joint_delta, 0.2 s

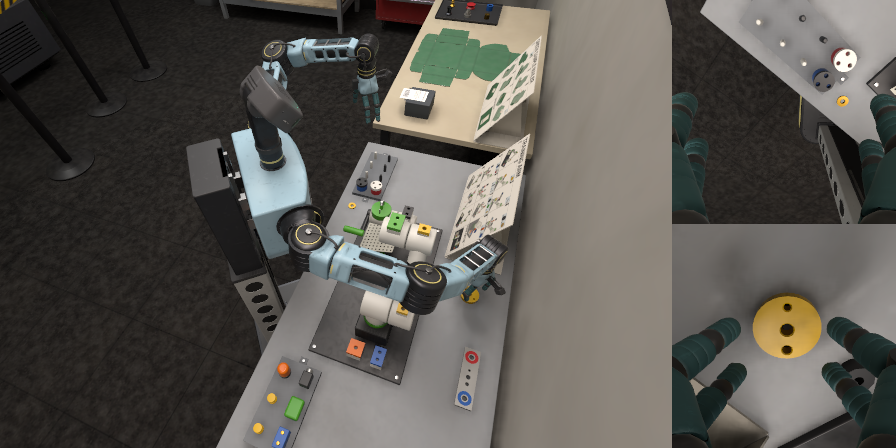R joints 84 45 -109 69 -86 67 13, 549 -324 785, -1 0 -100, -98 -18 1, 57, tips 19 -37 131, 19 37 131, -19 37 131, -19 -37 131. L joints 130 67 -114 105 -73 99 -54, 438 325 1061, 0 0 -100, 0 -100 0, 112, tips 19 66 131, 19 -66 131, -19 -66 131, -19 66 131. Torso joints 667. Base. Camera 18 -739 1896, 15 59 -80, 95 -32 -6

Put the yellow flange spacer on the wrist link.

R491500498496495486499501t500500500i500501500m500501500r500499500 B500500500
